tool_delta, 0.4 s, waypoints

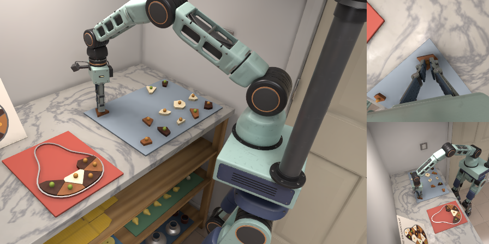R -267 677 1057, 0 100 -1, -43 1 91, 13. Base. Camera 719, 5 56 82, 100 -10 0

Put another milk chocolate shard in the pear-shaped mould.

R500500494500500500487
